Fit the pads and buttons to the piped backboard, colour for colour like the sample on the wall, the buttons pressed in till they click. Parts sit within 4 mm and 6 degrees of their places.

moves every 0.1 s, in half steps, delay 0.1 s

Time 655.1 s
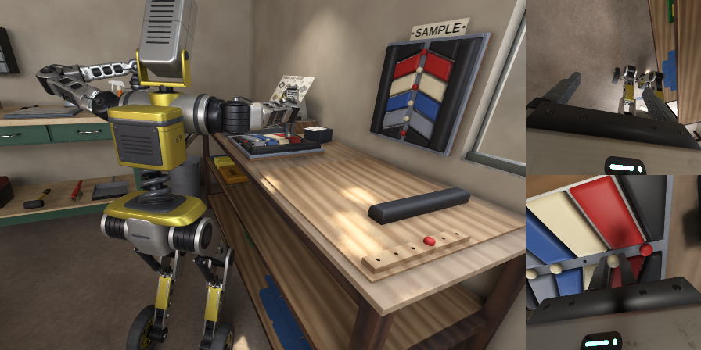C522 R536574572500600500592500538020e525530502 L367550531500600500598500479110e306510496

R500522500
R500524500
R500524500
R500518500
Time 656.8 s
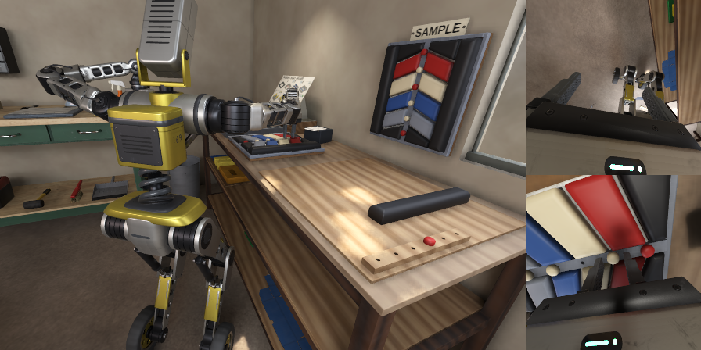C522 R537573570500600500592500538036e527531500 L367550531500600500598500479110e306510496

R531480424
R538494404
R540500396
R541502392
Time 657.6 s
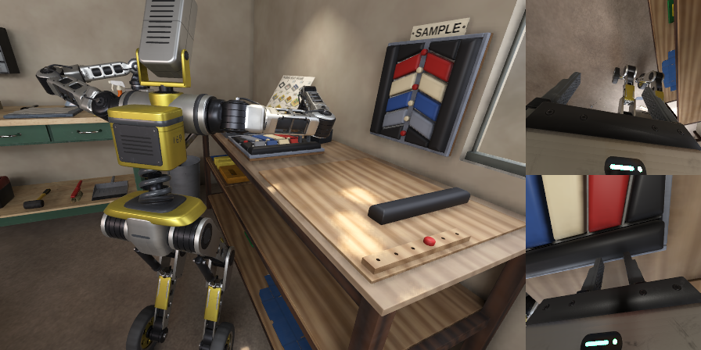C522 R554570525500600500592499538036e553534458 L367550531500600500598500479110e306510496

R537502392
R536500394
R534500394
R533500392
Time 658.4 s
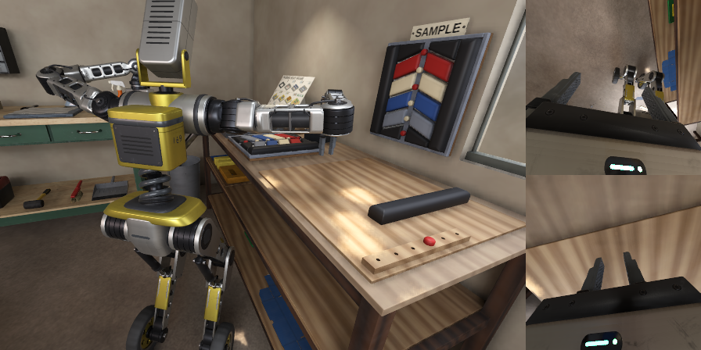C522 R569570479500600500592500538036e548521412 L367550531500600500598500479110e306510496

R531500392
R530498394
R531500392
R531500392
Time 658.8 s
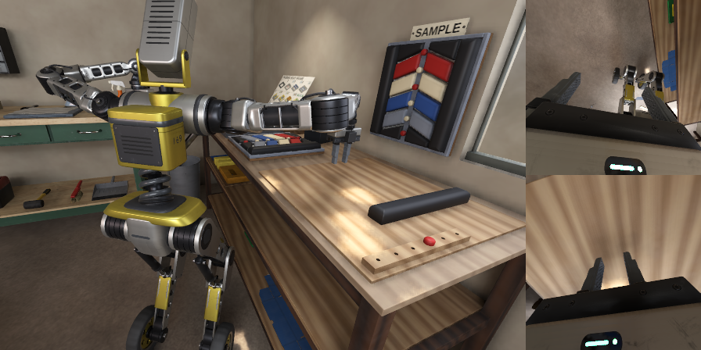C522 R575570455500600500592500538036e537515396 L367550531500600500598500479110e306510496

R529500392e451496447
R526498393e453500453
R527500391e454498459
R527500391e460504466
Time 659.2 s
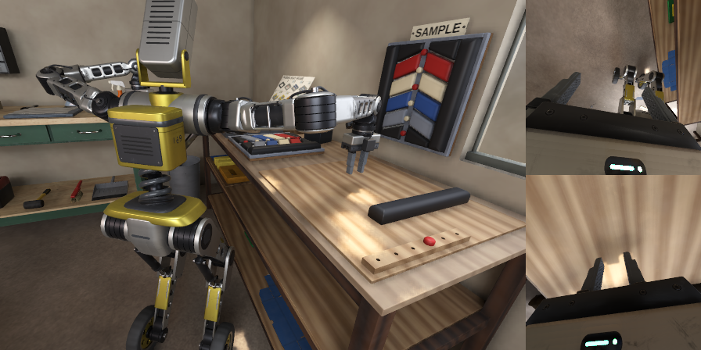C522 R580570435500600500592500538036e527515386 L367550531500600500598500479110e306510496

R525500391
R525500391
R525500389
R523500391
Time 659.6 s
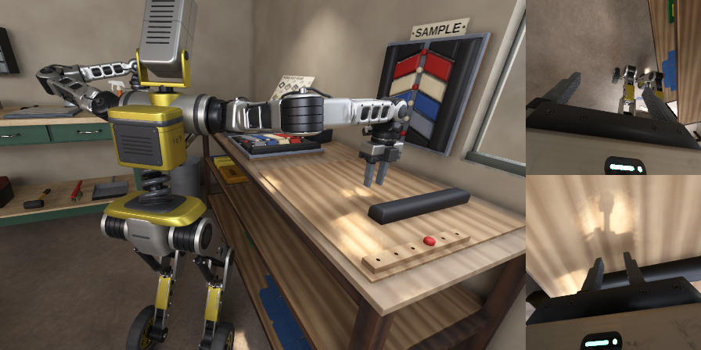C522 R586570408500600500592500538036e520515381 L367550531500600500598500479110e306510496

R523500391e485512489
R523500391
R521500389
R521498391
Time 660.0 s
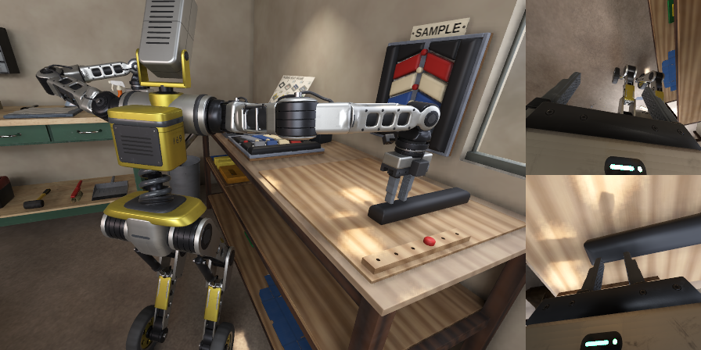C522 R590570387500600501592500538036e519517380 L367550531500600500598500479110e306510496

R520500393
R518502403
R515504419
R511512447
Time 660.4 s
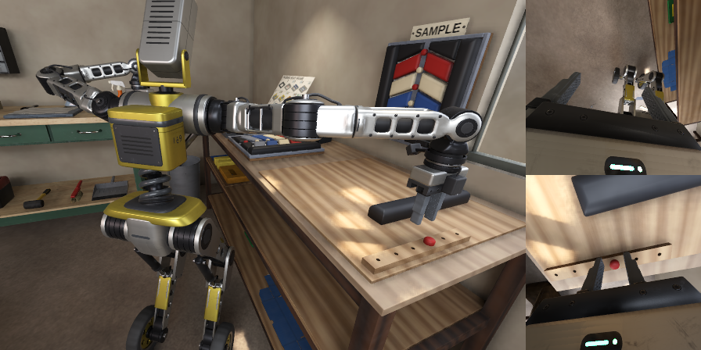C522 R594571364500600501592500538036e524519383 L367550531500600500598500479110e306510496

R506518472
R505512490
R502504496
hold
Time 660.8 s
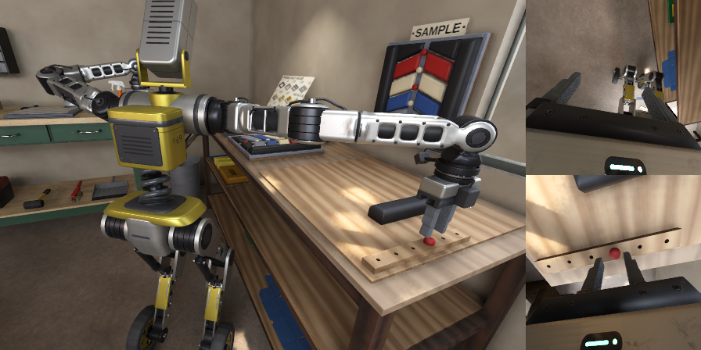C522 R595573362500600500592500538036e526520384 L367550531500600500598500479110e306510496

hold
R502516504
R504528504
R504528502
R502522502
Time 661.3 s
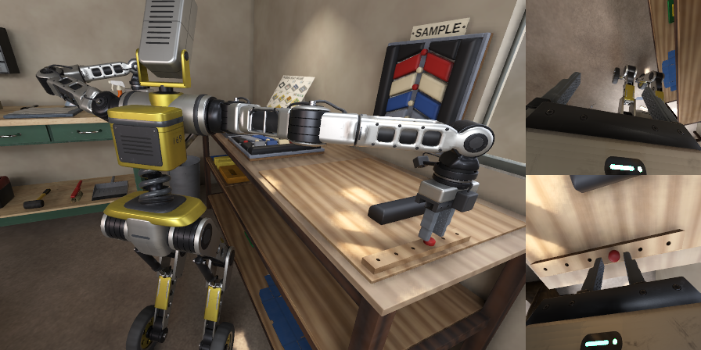C522 R595578362500600500592500538036e526522384 L367550531500600500598500479110e306510496

R500514502
R500508500
hold
hold
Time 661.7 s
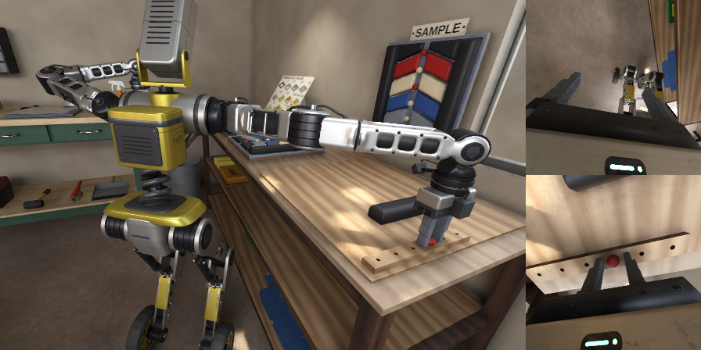C522 R595580362500600500592500538036e526524384 L367550531500600500598500479110e306510496

hold
R500500500500500500464
hold
hold
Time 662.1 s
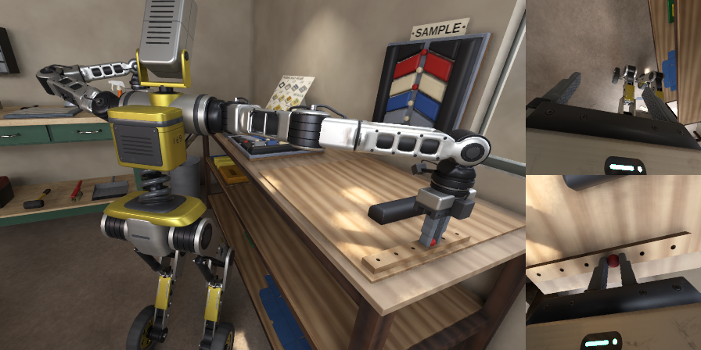C522 R595580362500600500592500538020e526524384 L367550531500600500598500479110e306510496

hold
R500488500
R500466500
R497450514
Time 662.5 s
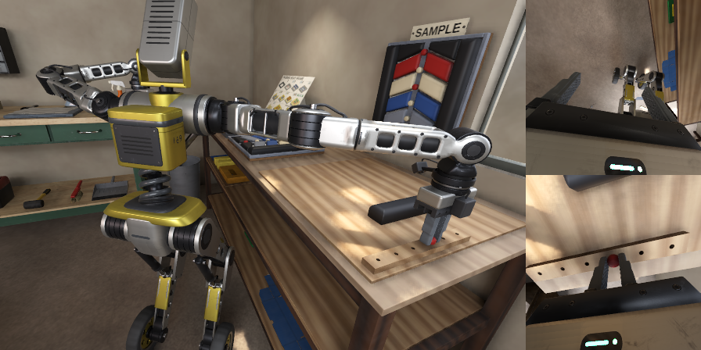C522 R595577362500600500592500538020e526522384 L367550531500600500598500479110e306510496

R492444540
R484454565e465474480
R477474587e463490476
R474490601e467494480
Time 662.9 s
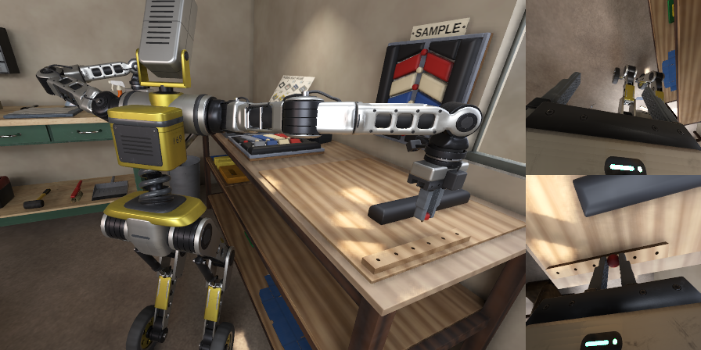C522 R592567375500600499592500538020e520517381 L367550531500600500598500479110e306510496

R474498605
R474502605
R474502605
R472502606
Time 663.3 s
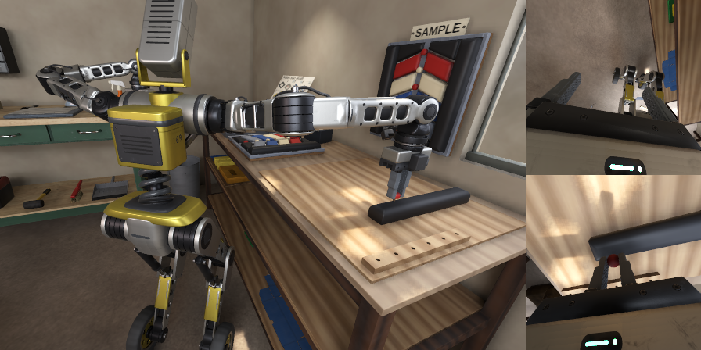C522 R586567398500600499592500538020e517514379 L367550531500600500598500479110e306510496

R470500606
R470500604e513498509
R470500602e521502513
R470502602
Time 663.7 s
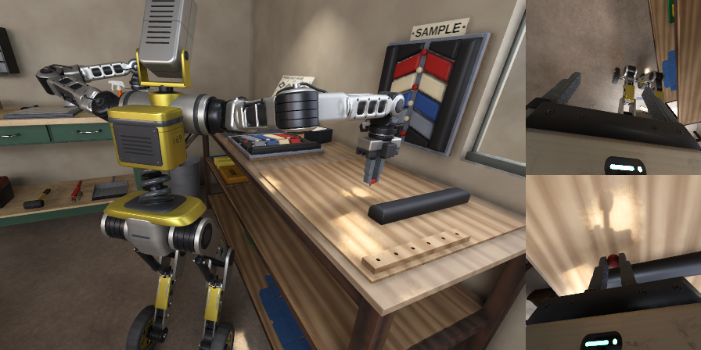C522 R580567420500600499592500538020e519513381 L367550531500600500598500479110e306510496

R470500604
R468500602
R468500602
R468500602e544508535
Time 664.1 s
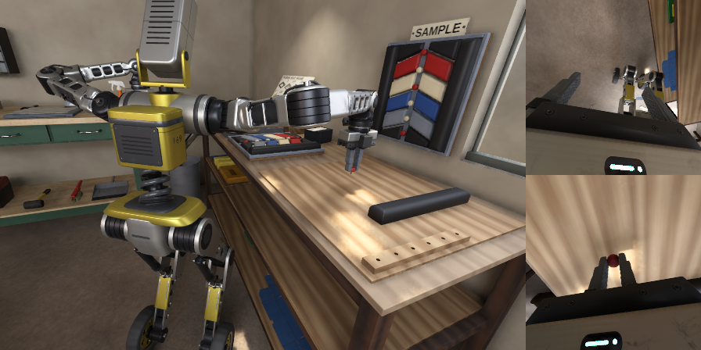C522 R573567443500600499592500538020e527511387 L367550531500600500598500479110e306510496

R466502602
R466500600
R464500600
R464500600
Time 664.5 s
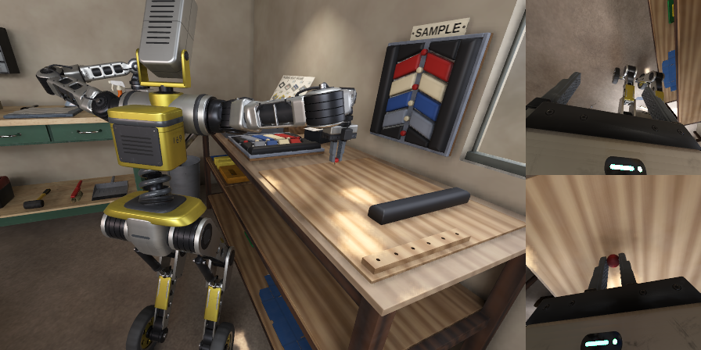C522 R565567465500600499592500538020e538513398 L367550531500600500598500479110e306510496

R464502602
R464500600
R462500600
R462500600
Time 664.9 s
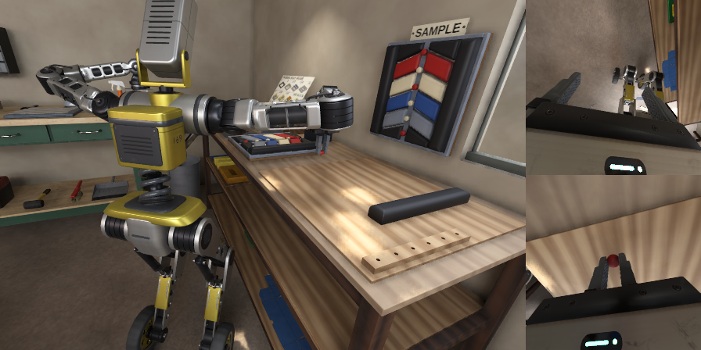C522 R557567487500600500592500538020e549519416 L367550531500600500598500479110e306510496

R462502600
R460500600
R460500600
R460500600e503538612
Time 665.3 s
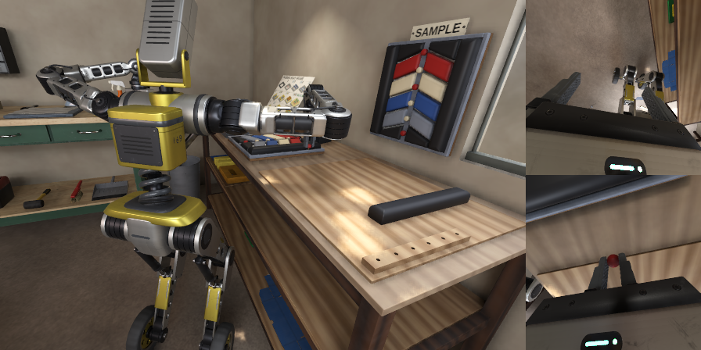C522 R549567509500600500592500538020e554531439 L367550531500600500598500479110e306510496

R458502600e491532612
R458498598e484524607
R456502596e478506599
R456500598e472488596
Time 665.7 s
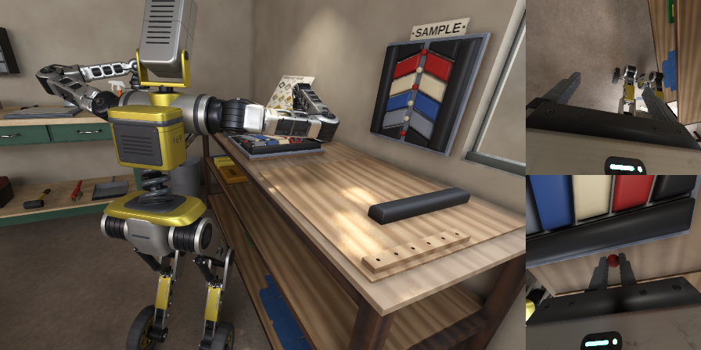C522 R540567530500600499592501538020e551536463 L367550531500600500598500479110e306510496

R456500600e466478592
R456502598e461476588
R456500598e451484589
R456502592e445490585
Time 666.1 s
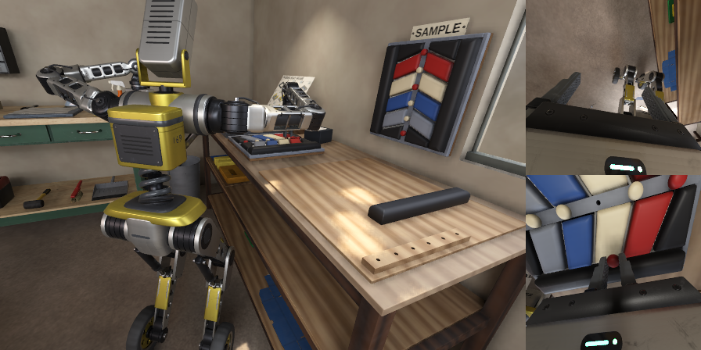C522 R530567551500600499592500538020e542531483 L367550531500600500598500479110e306510496

R459506582
R470512564
R482520541
R493522520
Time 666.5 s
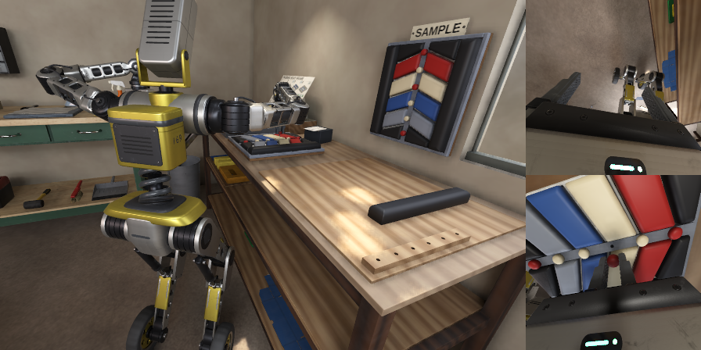C522 R523569565500600500592500538020e532530496 L367550531500600500598500479110e306510496

R498516506
R500508502
hold
hold
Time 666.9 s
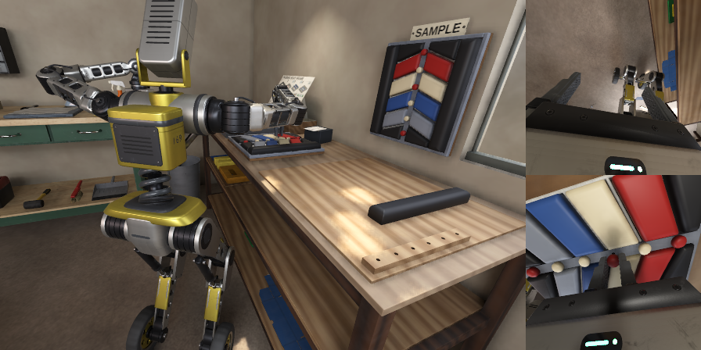C522 R523572566500600500592500538020e531531496 L367550531500600500598500479110e306510496

hold
R500508498
R500518498
R500524500
R500524500
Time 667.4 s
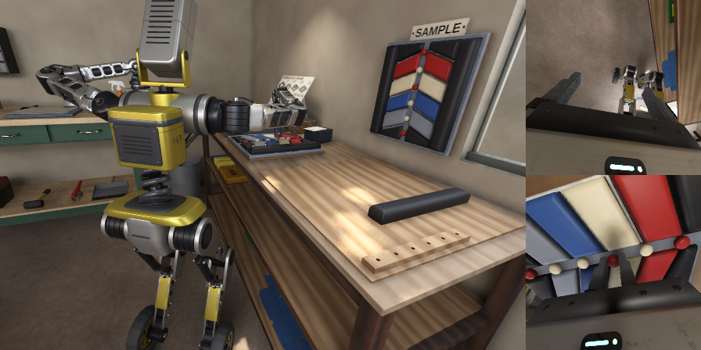C522 R523575566500600500592500538020e532533496 L367550531500600500598500479110e306510496

R500526500
R500524500
R500518500
hold
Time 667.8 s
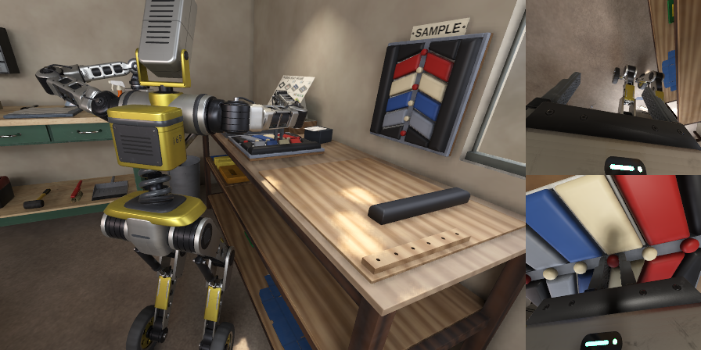C522 R523578566500600500592500538020e532534495 L367549531500600500598500479110e306509496

R500506502500500500500
R500498502
R500496502
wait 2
R500498502500500500540
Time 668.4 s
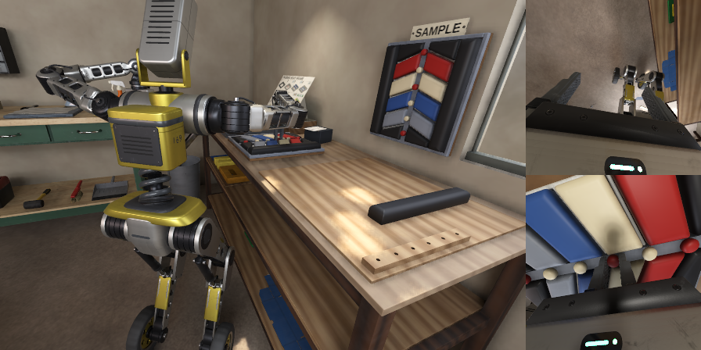C522 R523578566500600500592500538020e532534495 L367550531500600500598500479110e306510496

R500500502500500500540
R500500500500500500540
R500494500
R502476496
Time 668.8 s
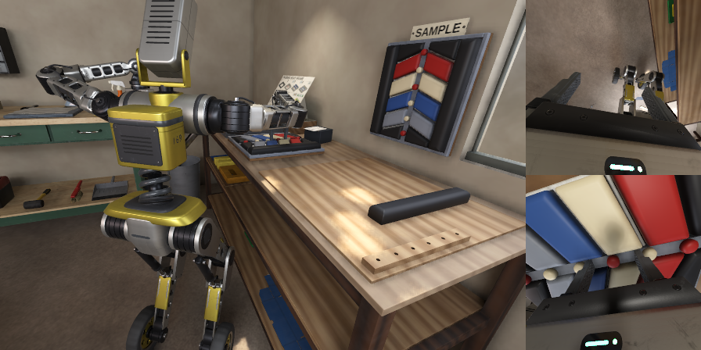C522 R523578566500600500592500538072e532534495 L367550531500600500598500479110e306510496

R507462486500504500500
R524464459502512498500
R542476434502520498500
R553484417500524498500
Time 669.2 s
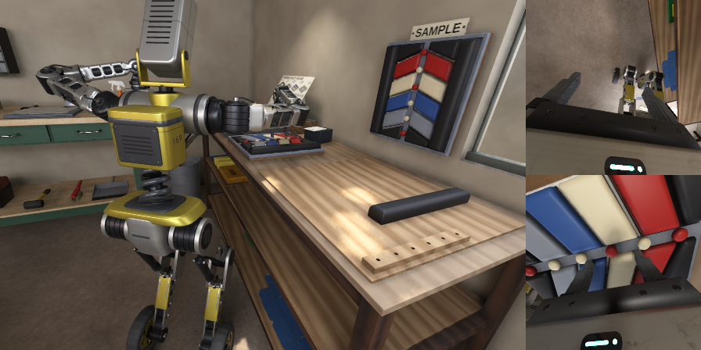C522 R526571560501600501595499533072e539532488 L367550531500600500598500479110e306510496

R553486411498524498500
R556484409498526498500
R556484409500526498500
R556486409500526498500
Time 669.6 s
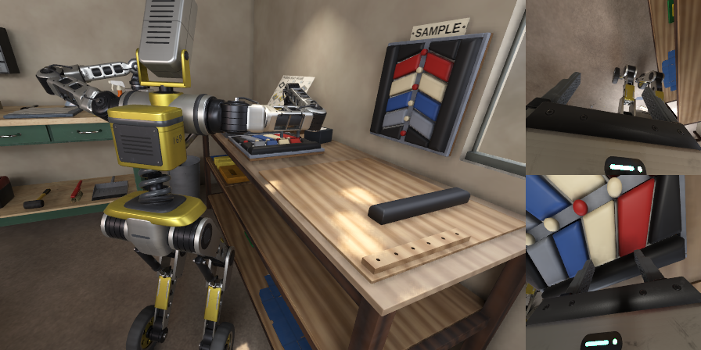C522 R538567541503600501599497514072e549532470 L367550531500600500598500479110e306510496

R556486409498526498500
R555484411498526498500
R556484409498526498500
R556484409498526498500
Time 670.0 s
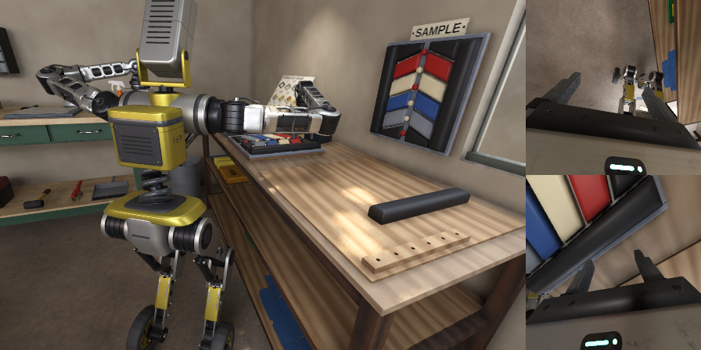C522 R550564521505600500600495494072e554530450 L367550531500600500598500479110e306510496

R554484409498526498500
R553484411498524496500
R556484409498524496500
R556484409498526498500
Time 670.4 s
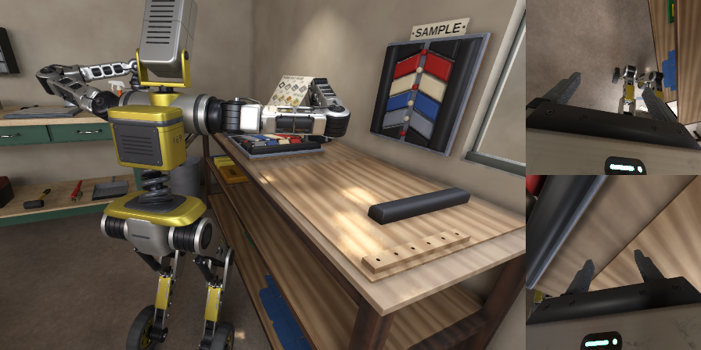C522 R562561502507600498597492476072e554527431 L367550531500600500598500479110e306510496

R556486409498526498500
R555486411498526498500
R555484411498526498500e482496441
R556484409498526498500e477494443
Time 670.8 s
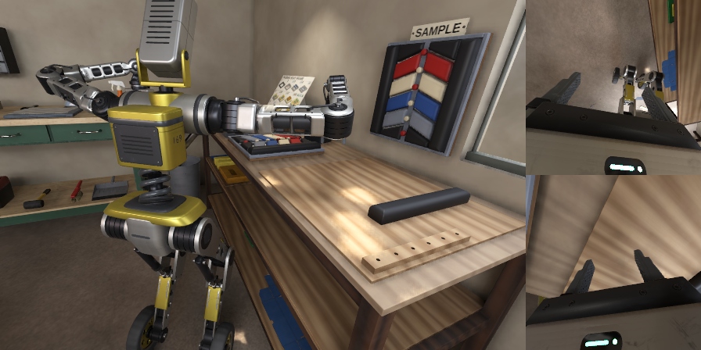C522 R574557482508600496590491457072e550524417 L367550531500600500598500479110e306510496

R554486409498526496500e475476446
R554484409498526496500e471460448
R554484409498526498500e469450454
R556484409498526498500e468442464
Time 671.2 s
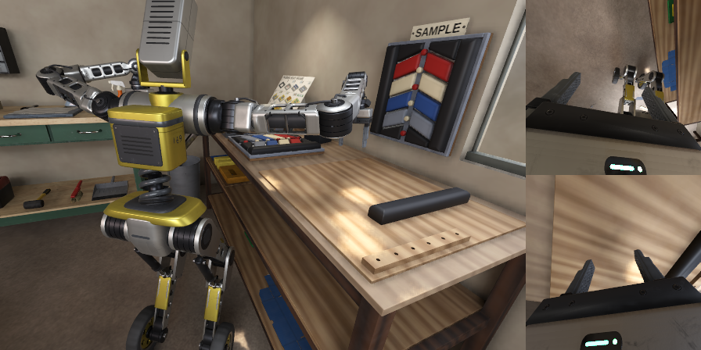C522 R586554462509599494579489440072e544517405 L367550531500600500598500479110e306510496

R556484409498526498500e471448474
R555482411498524496500e481472483
R555482411498524496500
R554484409496526498500
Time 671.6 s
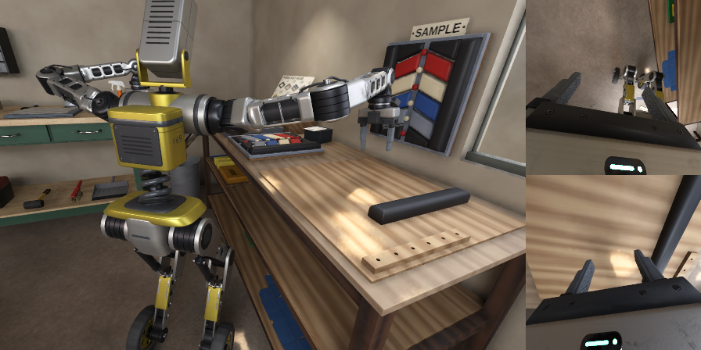C522 R598550442509599491567487427072e539510401 L367550531500600500598500479110e306510496

R554486407496526498500
R554486409496526498500
R553486411496526498500
R549486419496524498500
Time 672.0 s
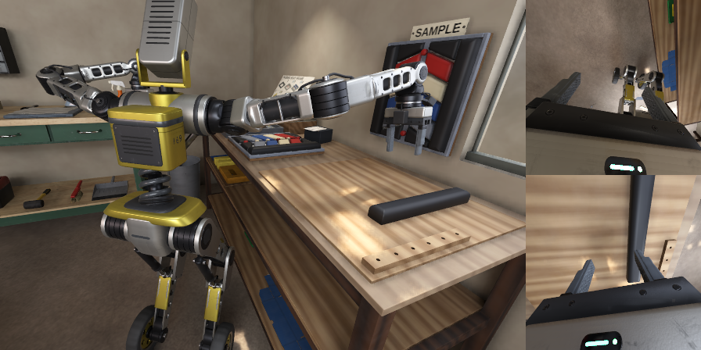C522 R611546420508599486548484414072e541508404 L367550531500600500598500479110e306510496

R544488431498520498500
R533490446498514498500
R522494463498510498500
R513498481498506500500
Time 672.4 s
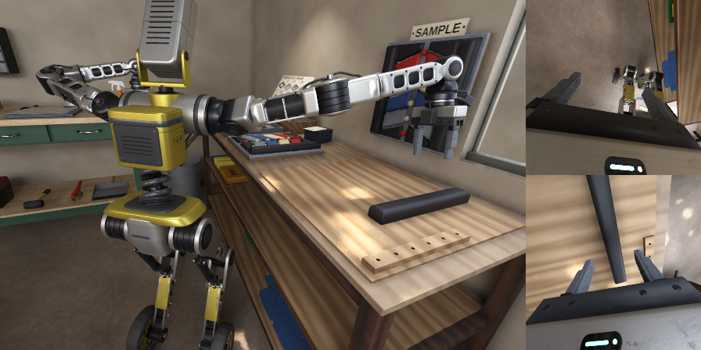C522 R618544408507599485538484409072e545508411 L367550531500600500598500479110e306510496

R506500492498502500500
R504500498
R502500498
hold
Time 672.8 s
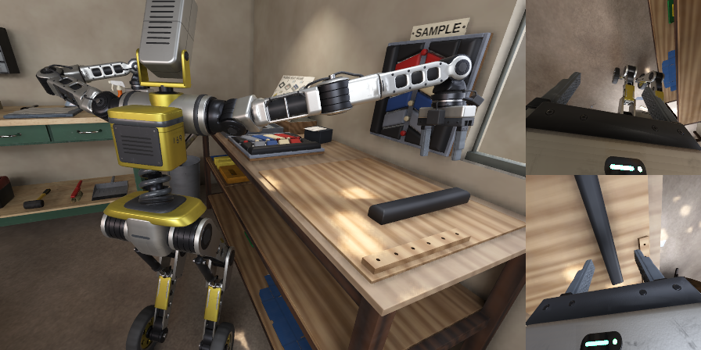C522 R619544406507598484537483409072e546508414 L367550531500600500598500479110e306510496

hold
hold
R500518500
R500540500
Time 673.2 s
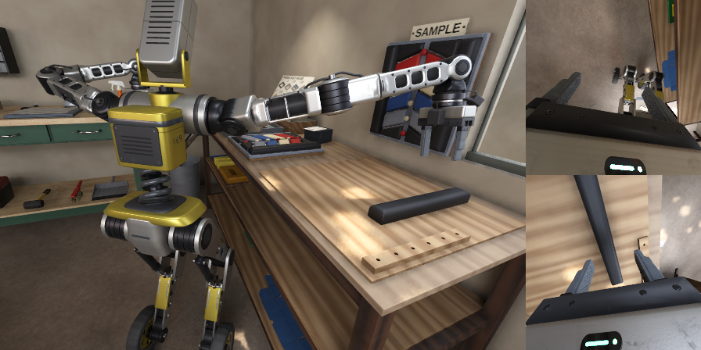C522 R619546406507598484537482409072e545509413 L367550531500600500598500479110e306510496

R500564502
R498578502
R498588504
R498590504e493536478
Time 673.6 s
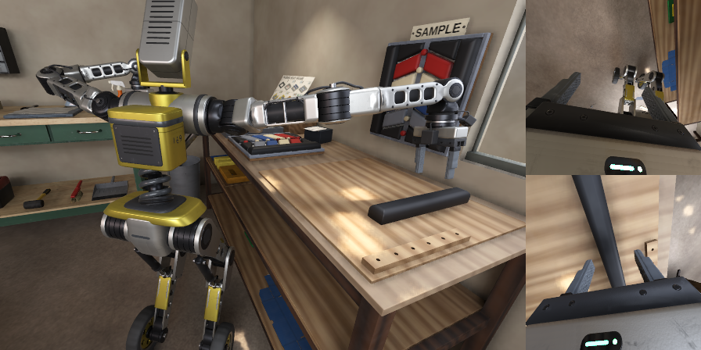C522 R619562407507598484537482409072e544515407 L367550531500600500598500479110e306510496

R498576504500498500500
R498554502
R498532500
R500518500
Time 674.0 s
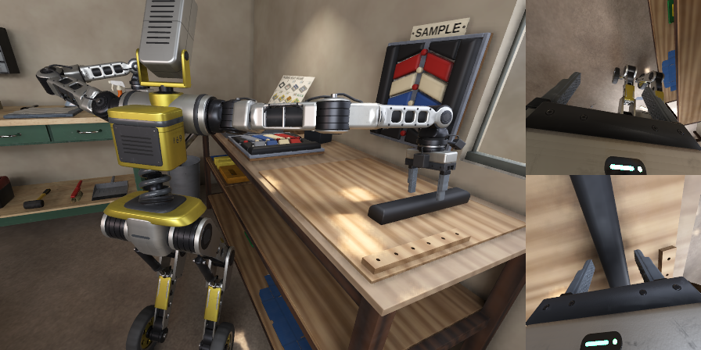C522 R618575407507598484537482409072e543519404 L367550531500600500598500479110e306510496

R500518500
R500522500
R500518500
R500512500
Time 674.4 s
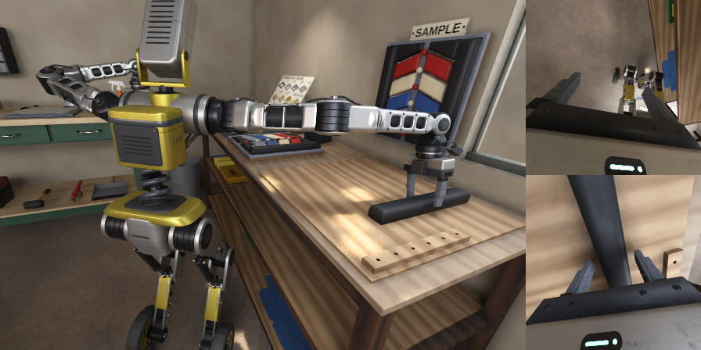C522 R618579407507598484537482409072e544520404 L367550531500600500598500479110e306510496

hold
hold
hold
R500500500500500500460
R500500500500500500460
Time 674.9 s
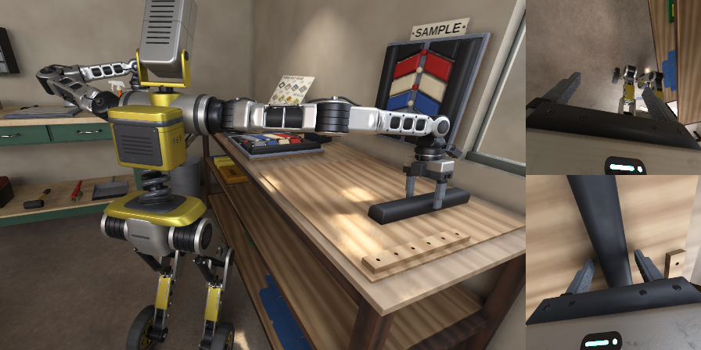C522 R618579407507598484538482409063e544520404 L367550531500600500598500479110e306510496

R500500500500500500460
R500500500500500500490
R500488500500500500490
R500466500500500500490
